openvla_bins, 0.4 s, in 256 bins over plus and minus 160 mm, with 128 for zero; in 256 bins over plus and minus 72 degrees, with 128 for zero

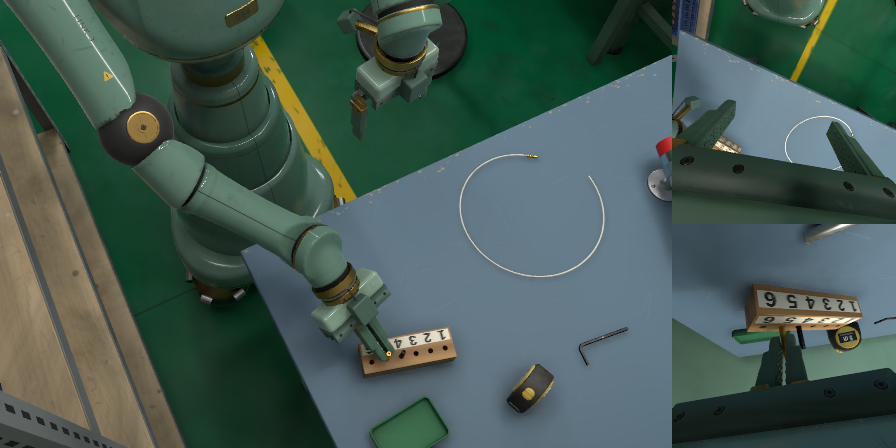R 72 195 1035, 52 77 36, 71 -63 31, 6. L 81 -171 1000, -2 42 91, 78 -56 28, 110. Camera 1079, 2 -42 -91

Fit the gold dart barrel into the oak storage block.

128 130 133 128 128 128 0 128 128 128 128 128 128 255
